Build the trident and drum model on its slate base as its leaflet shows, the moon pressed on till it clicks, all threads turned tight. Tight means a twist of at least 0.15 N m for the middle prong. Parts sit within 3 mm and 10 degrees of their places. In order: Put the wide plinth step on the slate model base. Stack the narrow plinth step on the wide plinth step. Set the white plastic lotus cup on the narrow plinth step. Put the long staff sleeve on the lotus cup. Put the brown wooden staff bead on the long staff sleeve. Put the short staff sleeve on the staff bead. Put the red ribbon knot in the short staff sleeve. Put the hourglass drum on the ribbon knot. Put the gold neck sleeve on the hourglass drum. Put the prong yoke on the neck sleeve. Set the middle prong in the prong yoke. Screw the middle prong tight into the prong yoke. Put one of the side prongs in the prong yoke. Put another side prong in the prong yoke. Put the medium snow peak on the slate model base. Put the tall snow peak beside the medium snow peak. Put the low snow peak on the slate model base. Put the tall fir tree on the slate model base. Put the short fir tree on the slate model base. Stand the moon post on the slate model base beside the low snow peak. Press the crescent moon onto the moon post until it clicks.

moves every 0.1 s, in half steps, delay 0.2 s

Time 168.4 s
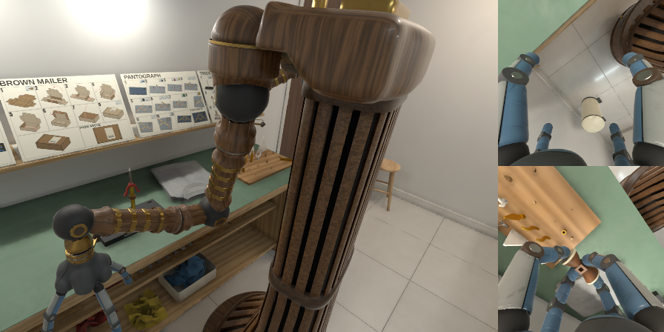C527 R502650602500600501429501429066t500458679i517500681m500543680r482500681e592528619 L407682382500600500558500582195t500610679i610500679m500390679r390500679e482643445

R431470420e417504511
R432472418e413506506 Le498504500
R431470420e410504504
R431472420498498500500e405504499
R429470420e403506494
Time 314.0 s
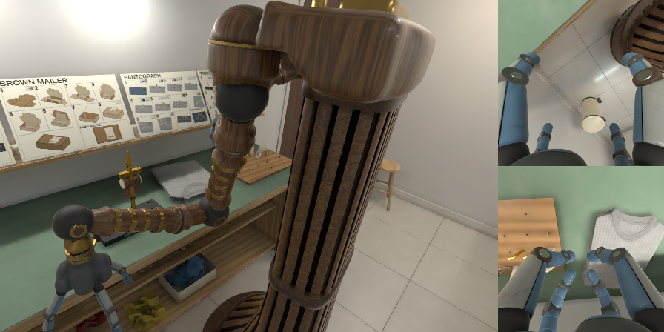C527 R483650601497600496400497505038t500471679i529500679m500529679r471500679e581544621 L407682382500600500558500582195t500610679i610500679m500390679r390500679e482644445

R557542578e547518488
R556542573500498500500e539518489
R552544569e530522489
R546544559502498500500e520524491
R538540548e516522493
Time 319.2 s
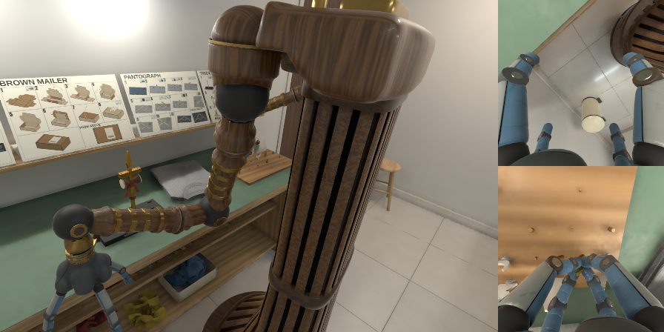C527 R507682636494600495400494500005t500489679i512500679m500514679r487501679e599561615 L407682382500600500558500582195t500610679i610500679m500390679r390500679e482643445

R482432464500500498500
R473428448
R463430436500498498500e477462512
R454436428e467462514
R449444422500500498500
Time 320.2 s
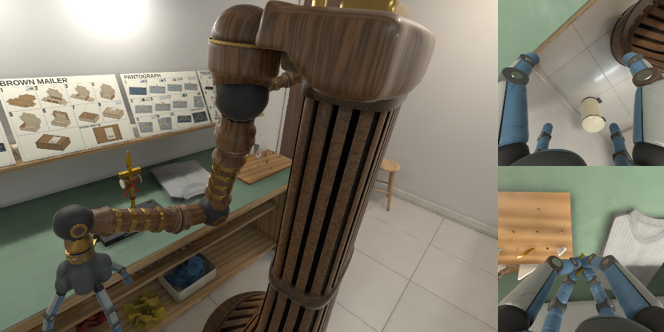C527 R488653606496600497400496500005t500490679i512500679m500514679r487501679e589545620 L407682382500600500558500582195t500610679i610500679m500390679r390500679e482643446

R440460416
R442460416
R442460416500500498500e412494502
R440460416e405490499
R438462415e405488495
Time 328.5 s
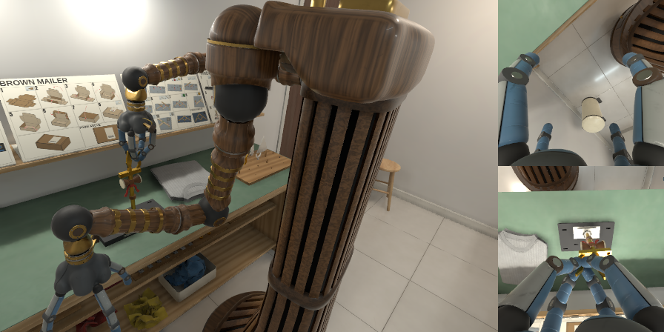C527 R406621493496600499400496502005t500490679i512500678m500514678r487500679e474537574 L407682381500600500558500582195t500610679i610500679m500390679r390500679e483643446

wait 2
Rt500506496i491500495m500491495r509500495
Rt500499500i499500500m500499500r501500500
Ri501500500m500501500r499500500
Rt500499500i501500500m500502500r499500500
Rt500499499i502500499m500502499r498500499
Rt500498499i502500499m500502499r498500499
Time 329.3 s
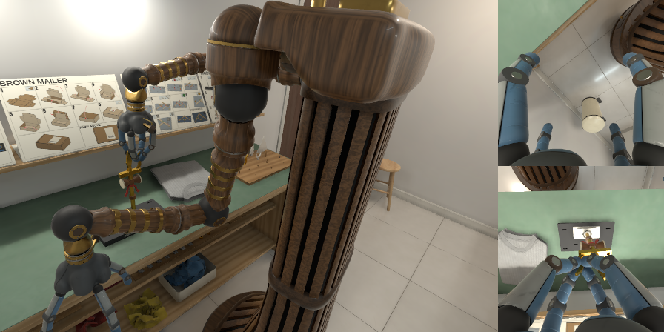C527 R406621493496600499400496502008t500488679i513500679m500515679r486500679e474537574 L407682381500600500558500582195t500610679i610500679m500390679r390500679e483643446

Rt500490500i509500500m500508500r491500500
Ri507500500m500507500r492500500
Rm500504501r495500501
Rt500499500r499500500
hold
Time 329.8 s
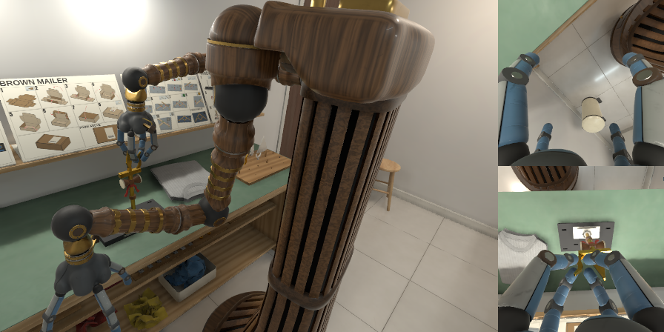C527 R406621493496600499400496502025t500478679i521500678m500523678r478500679e474537574 L407683381500600500558500582195t500610679i610500679m500390679r390500679e483643446

hold
R504486501
R506472503
R512456514
R525448529e518470524
R543462553e538478548
R558486572e555490565
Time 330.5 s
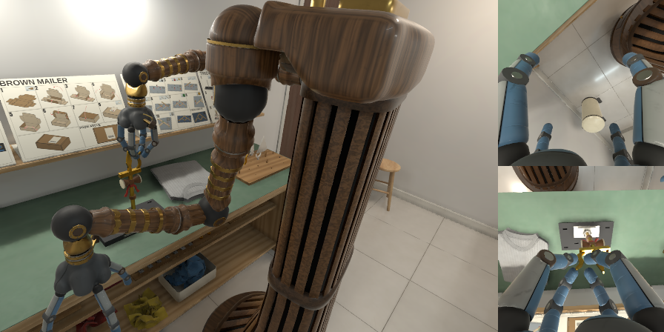C527 R407616494496600499400496502025t500478679i522500678m500523679r478500679e475535575 L407683381500600500558500582195t500610679i610500679m500390679r390500679e483643446

R566508583e569504576
R567518588498498498500e576510575
R567526588498498498500e575514567
R566528585e581512566
R566530585e582512560
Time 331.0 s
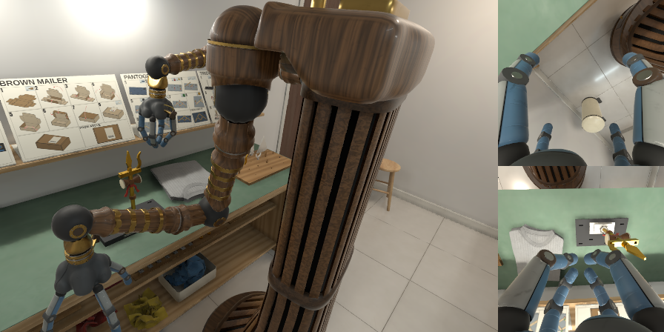C527 R421614513495600499400495501025t500478679i522500678m500523679r478500679e491532593 L407682381500600500558500582195t500610679i610500679m500390679r390500679e482644445

R568530586e587518557
R566532585e592516554
R566534585e593516548
R563532587500500500500e594512542
R566532585e597510536
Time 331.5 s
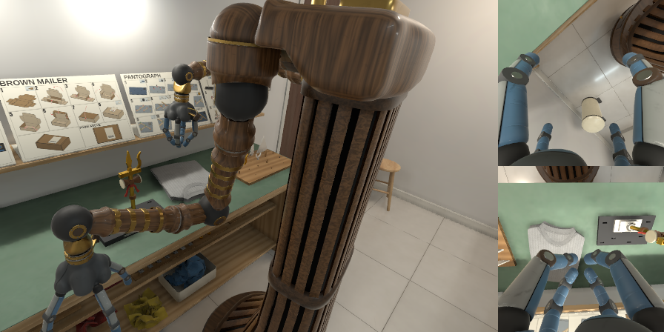C527 R438622537496600498400496501025t500478679i522500678m500523679r478500679e515535610 L407682381500600500558500582195t500610679i610500679m500390679r390500679e483642446

R564532583e596514530
R564534585e597512526
R564534585e594508519
R564534583500500498500e595512515
R564532583e588510508
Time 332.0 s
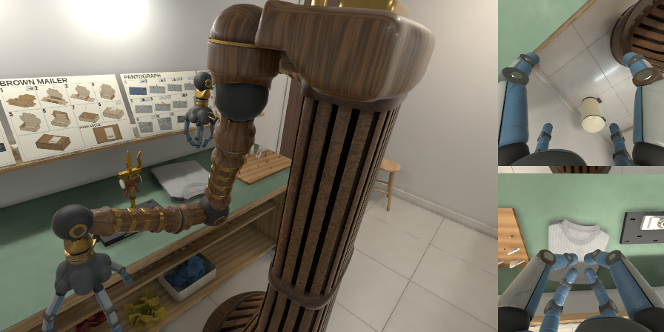C527 R455631561495600498400495501025t500478679i522500678m500523679r478500679e543539620 L407682381500600500558500582195t500610679i610500679m500390679r390500679e482643445

R564534583500500500500e589506504 Le500500500
R564534583500500500500e585504501
R562534583e578506498
R562532583e578508494
R562534583500500500500e573510491 Le500496502
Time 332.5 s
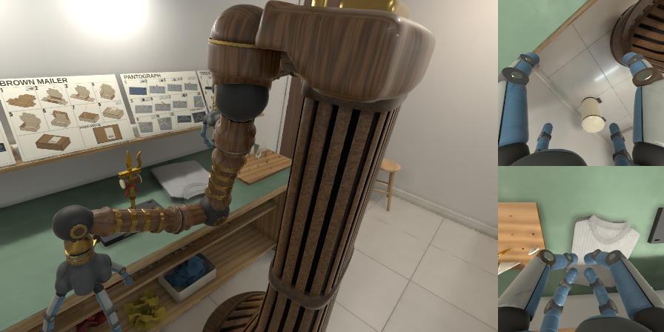C527 R473642584496600497400496500025t500478679i522500678m500523679r478500679e569541622 L407683382500600500558500582195t500610679i610500679m500390679r390500679e483643445

R564536583e567510490
R562536583e563508489
R562532583e555508488
R562536581e551512487
R562538581e541518487
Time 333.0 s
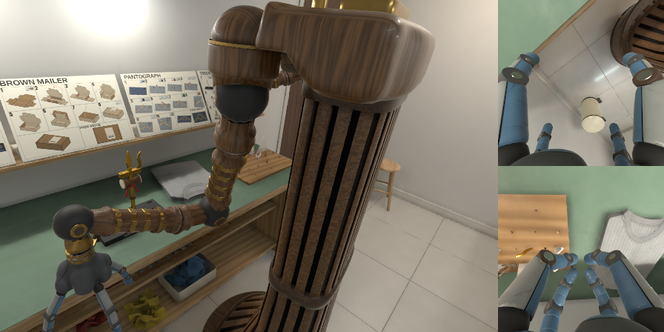C527 R488651606496600496400496500025t500478679i522500678m500523679r478500679e589543620 L407682382500600500558500582195t500610679i610500679m500390679r390500679e482643446

R560538580500500500500e535518488
R559540578e528520489
R557542576e524520490
R549540564
R541536552
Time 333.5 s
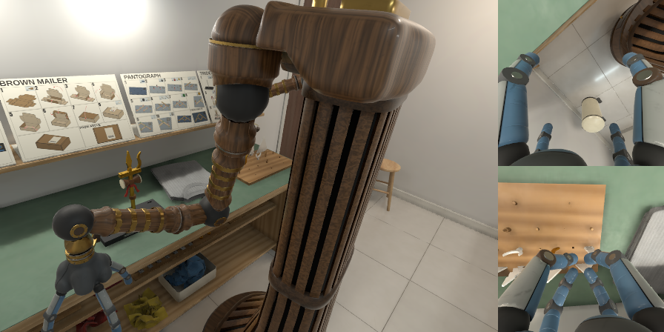C527 R506663631496600495400496500025t500478679i522500678m500523679r478500679e602547616 L407682382500600500558500582195t500610679i610500679m500390679r390500679e482643445

R530530536
R519522520
R509512508
hold
R500498500
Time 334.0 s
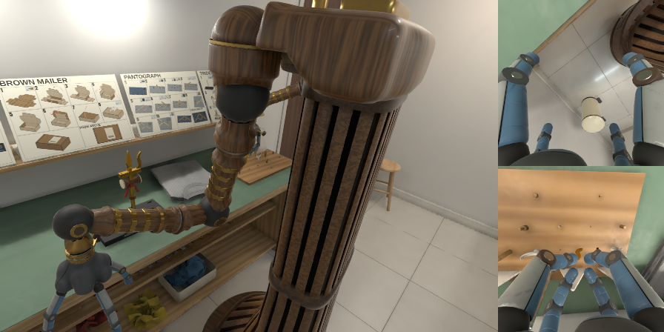C527 R516672644496600495400496500025t500478679i522500678m500523679r478500679e605553614 L407682382500600500558500582195t500610679i610500679m500390679r390500679e482643445

hold
hold
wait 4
R497496493
hold
hold
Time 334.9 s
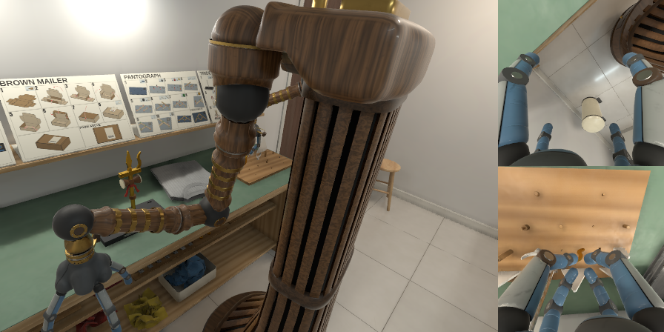C527 R516673645496600496400496500025t500478679i522500678m500523679r478500679e605554614 L407682382500600500558500582195t500610679i610500679m500390679r390500679e482643445

hold
R501502496
R499510496500500502500
R499522496497498504500
R501530496e492522499
R501532496500500502500e492520499
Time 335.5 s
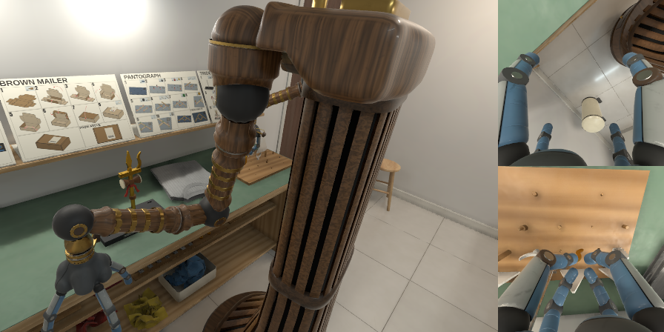C527 R515674644495600495400495500025t500478679i522500678m500523679r478500679e605555614 L407682382500600500558500582195t500610679i610500679m500390679r390500679e482643445

R500528498e490518500
R501518496
R501508496
hold
hold
